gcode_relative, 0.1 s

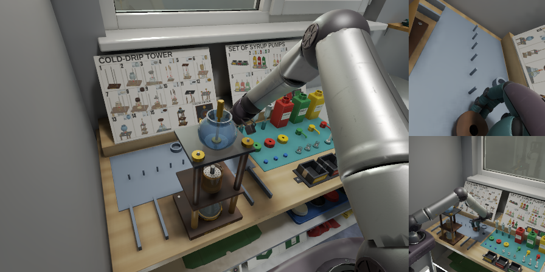R 615 -80 826, 1 3 -100, 32 95 3, 47, tips 15 14 124, 24 77 125, 6 76 125, -10 40 63, -21 40 57. Base. Camera 93 226 1383, 69 -36 -63, -41 -91 6

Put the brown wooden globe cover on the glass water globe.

G91 G1 X-1.0 Y-0.2 Z19.8 A0.0 B0.0 C0.0 S32.5
M100 (little) -0.3 -0.1 -1.6
